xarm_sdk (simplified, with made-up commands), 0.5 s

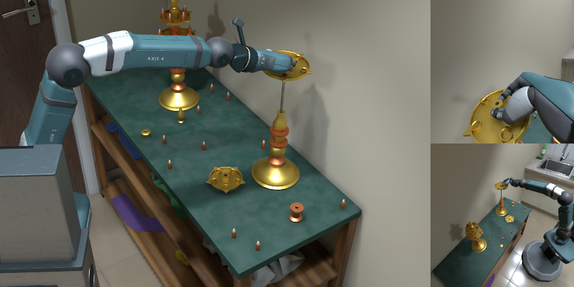R 331 -644 418, 74 -41 -53, -48 -88 0, 9, tips 16 29 124, 15 62 125, 7 45 63. Base. Camera -988 -404 1253, 76 -3 -65, -4 -100 0
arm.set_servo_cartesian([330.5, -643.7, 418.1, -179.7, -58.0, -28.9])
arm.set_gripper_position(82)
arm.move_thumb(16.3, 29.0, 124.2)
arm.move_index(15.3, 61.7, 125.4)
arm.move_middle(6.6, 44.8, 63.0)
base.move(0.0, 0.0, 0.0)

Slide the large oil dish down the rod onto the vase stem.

arm.set_servo_cartesian([329.1, -642.9, 410.8, -179.8, -58.1, -28.9])
arm.set_gripper_position(0)
arm.move_thumb(19.3, 50.0, 117.2)
arm.move_index(19.3, 41.6, 117.4)
arm.move_middle(6.5, 44.8, 63.0)
